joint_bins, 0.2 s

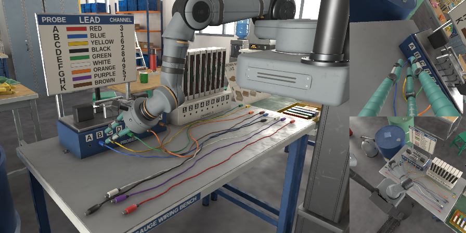R joints 30 -103 84 87 79 -58 96, 532 328 101, 78 22 -59, 57 15 81, 27. Torso joints 978. Base. Camera -257 768 480, 69 -65 -33, -69 -73 0

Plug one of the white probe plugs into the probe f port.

157 106 121 149 75 123 148 54 128 128 128 128
